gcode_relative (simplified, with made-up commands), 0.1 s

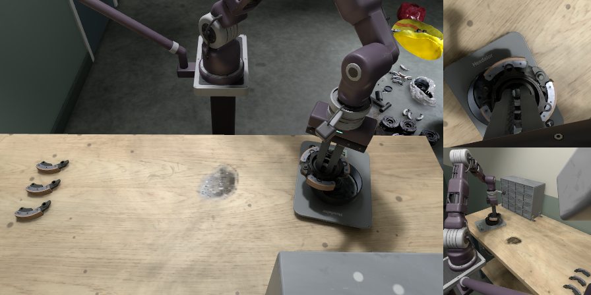R 451 227 103, 0 -1 -100, -45 -89 1, 11. Camera 871 22 678, -63 -2 -78, -2 100 -1

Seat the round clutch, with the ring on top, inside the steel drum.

G91 G1 X-0.2 Y9.1 Z-5.8 A0.0 B-0.1 C0.4 S19.1
